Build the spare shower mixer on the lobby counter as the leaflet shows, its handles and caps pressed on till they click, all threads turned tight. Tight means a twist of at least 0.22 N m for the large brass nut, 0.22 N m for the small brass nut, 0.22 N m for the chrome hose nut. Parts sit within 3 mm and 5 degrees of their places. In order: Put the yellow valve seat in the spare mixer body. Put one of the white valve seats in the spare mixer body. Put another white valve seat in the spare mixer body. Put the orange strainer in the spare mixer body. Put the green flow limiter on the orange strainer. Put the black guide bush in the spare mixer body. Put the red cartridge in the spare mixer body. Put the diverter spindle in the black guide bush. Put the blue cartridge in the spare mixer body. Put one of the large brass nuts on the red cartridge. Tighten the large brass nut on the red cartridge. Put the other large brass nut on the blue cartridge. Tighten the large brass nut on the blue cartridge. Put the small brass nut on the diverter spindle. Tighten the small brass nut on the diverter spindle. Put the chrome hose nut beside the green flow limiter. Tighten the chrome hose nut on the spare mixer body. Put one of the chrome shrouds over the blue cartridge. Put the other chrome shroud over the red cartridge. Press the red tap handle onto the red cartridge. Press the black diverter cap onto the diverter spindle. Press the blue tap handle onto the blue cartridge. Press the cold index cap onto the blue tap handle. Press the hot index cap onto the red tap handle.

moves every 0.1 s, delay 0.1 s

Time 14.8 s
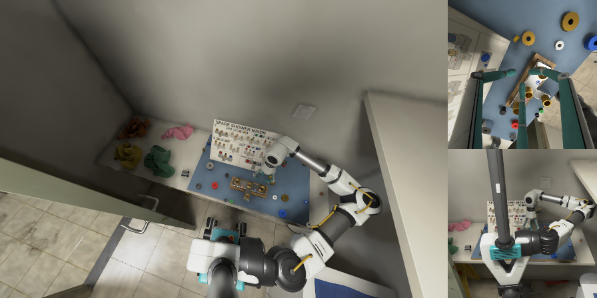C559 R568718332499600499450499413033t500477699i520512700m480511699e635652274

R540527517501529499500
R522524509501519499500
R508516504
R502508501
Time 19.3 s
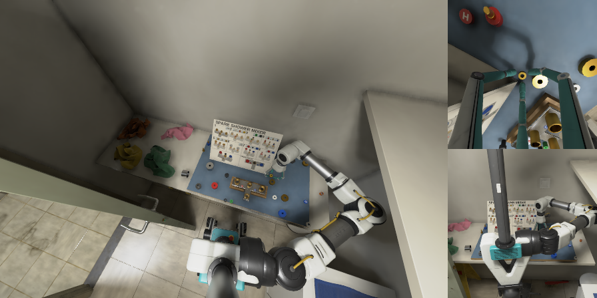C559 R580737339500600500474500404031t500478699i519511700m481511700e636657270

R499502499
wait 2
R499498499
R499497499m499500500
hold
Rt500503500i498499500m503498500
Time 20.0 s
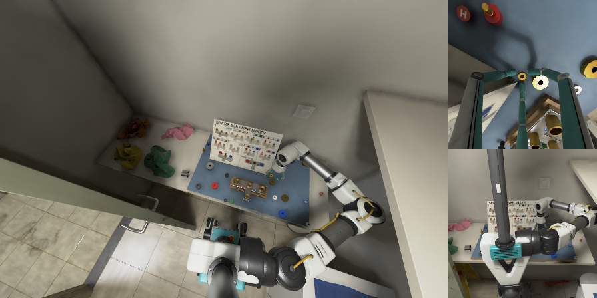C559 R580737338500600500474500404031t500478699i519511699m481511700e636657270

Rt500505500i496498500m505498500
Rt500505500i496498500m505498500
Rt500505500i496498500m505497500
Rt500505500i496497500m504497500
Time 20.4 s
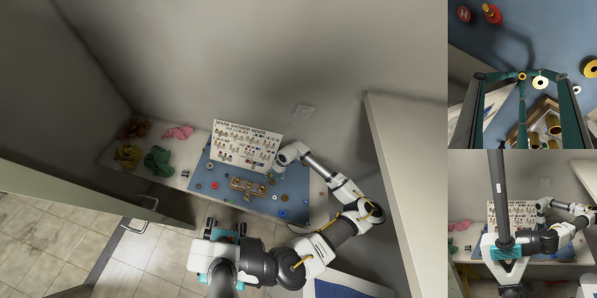C559 R580737338500600500474500404019t500484699i514508699m487508700e636657270

Rt500505500i496497500m504497500
R499497499t500501500i499499500m502499500
R499492499t500504498i494496497m507496497
R499486499t500507497i491495496m510494496
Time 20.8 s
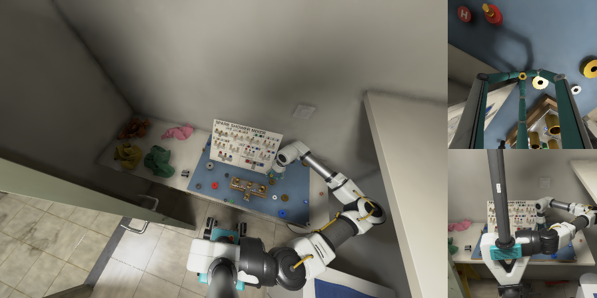C559 R581736338500600500474500404015t500486700i513507700m489507700e637657270

R499482500m509495496
R499482500
R499486499i491495497
R499492499m508496497
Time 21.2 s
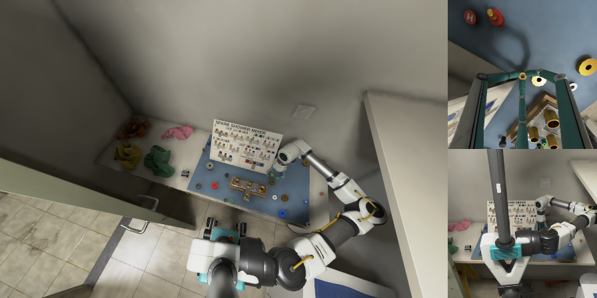C559 R581732339500600500474500404014t500487699i513507699m489506699e637656270

hold
hold
hold
hold
Re500509499
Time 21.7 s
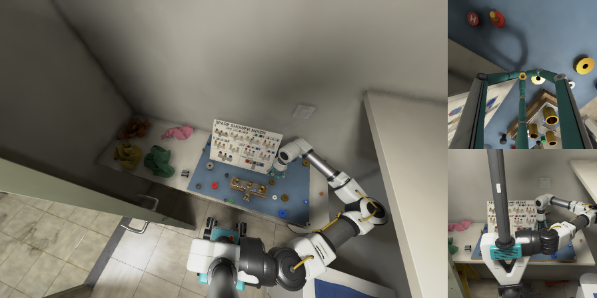C559 R581731339500600500474500404014t500487699i513507699m489506699e637655270

Re500515499
Re500521498
hold
hold
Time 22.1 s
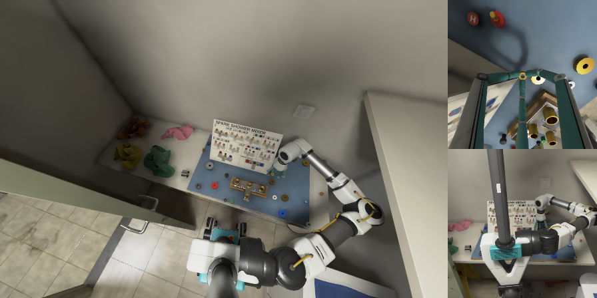C559 R581731338500600500474500404014t500487699i513507699m489506699e636660269

hold
hold
hold
R497489498
R493478496500499500500
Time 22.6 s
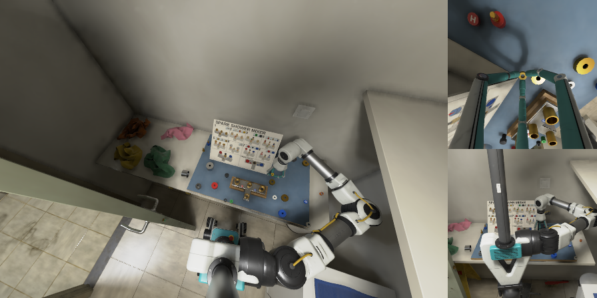C559 R581730338500600500474500404014t500487699i513507699m489506699e636661270

R479465490500498499500
R463458482500497499500
R445458474500497499500
R433461468500496500500
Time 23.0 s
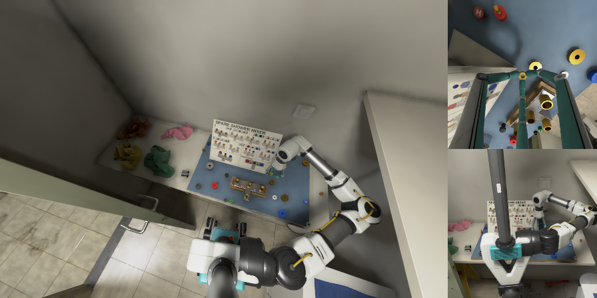C559 R569718333500600500476500403014t500487699i513507699m489506699e634657274

R427468464499496500500
R426474463499496500500
R433490466499496500500
R444505472
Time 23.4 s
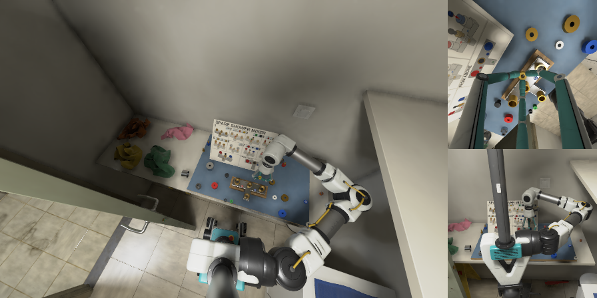C559 R549711324501600500480500402014t500487699i513507699m489506699e627655286

R463516481
R480520489
R492515495500499500500
hold
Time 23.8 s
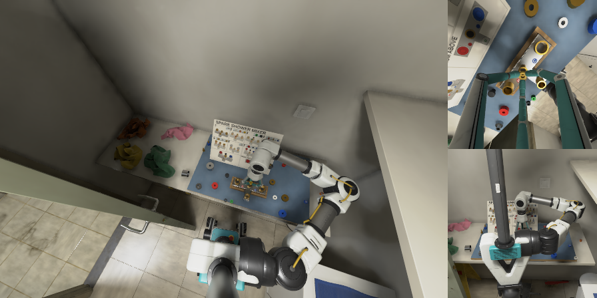C559 R541716319501600500482500402014t500487699i513507699m489506699e623657292

hold
hold
hold
R499504499500500501500t500505498m508497497
R499509499
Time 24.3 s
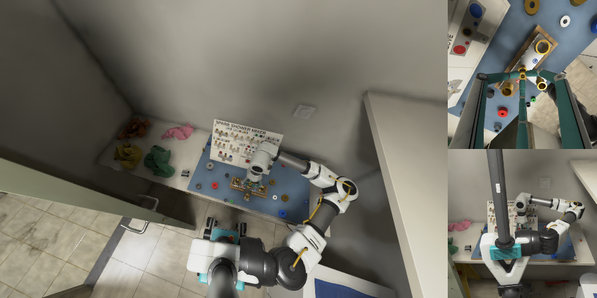C559 R541717319500600500482500402014t500487699i513507699m489507699e623658292

R499512499
R499512499
hold
hold
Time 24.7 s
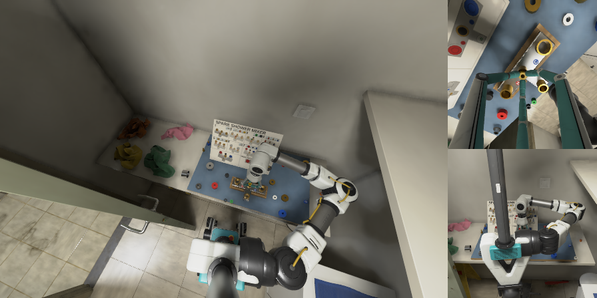C559 R541721319500600500482500402014t500487699i513507699m489507699e623660291

R499501499
hold
hold
Rt500502500i495497499m504498499
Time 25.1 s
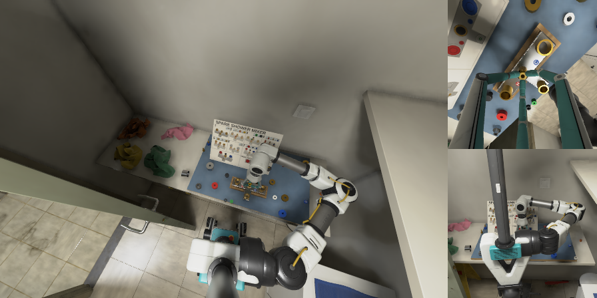C559 R541721319500600500482500402014t500487699i513507699m489507699e623660291

Rt500500501i500500501m501500500
Rt500499500i501500500m499501500
Rt500499499i502501500m499501500
Rt500498499i503501500m499501499
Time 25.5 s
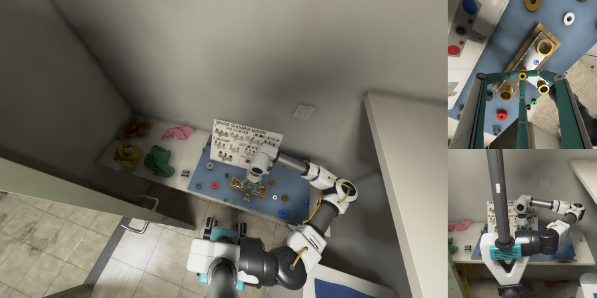C559 R541721319500600500482500402017t500485699i513508699m487508700e623660291

R499499499t500497500i504502501m498501500
R499493499t500498500i505502501m498501500
R499486499
R498482499t500499500i502501500m498502500
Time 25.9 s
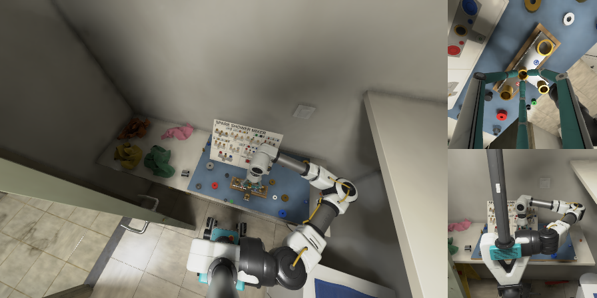C559 R541720319500600500482500402023t500483699i517510700m485509699e623660291

R498482499m498501500
R498487499t500498501i499500500m498501500
hold
hold
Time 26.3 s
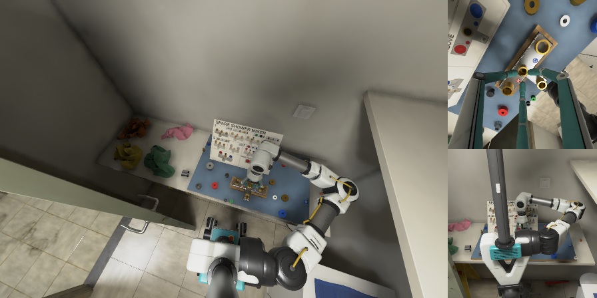C559 R540716319500600500482500402026t500480699i517510700m483510699e623658291

hold
hold
R501490499t500497500i502501500m498501500
R507483497t500495500i505503500m495502500
R524480490m496502500
